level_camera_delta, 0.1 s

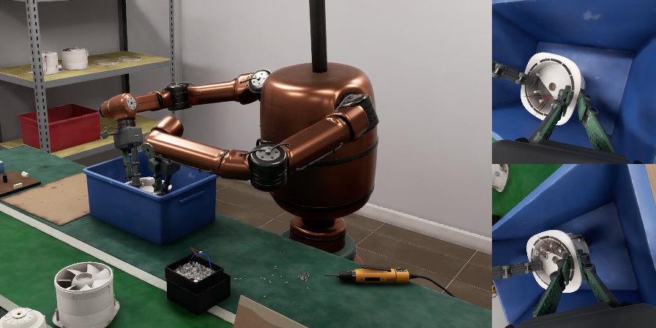R -367 736 1838, 16 90 -41, -71 39 58, 17. L -262 737 1754, -16 90 40, 72 38 -58, 17. Camera 857, 1 34 94, 100 -3 0

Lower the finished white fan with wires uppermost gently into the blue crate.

R500508500500499500483 L500508499500499501484
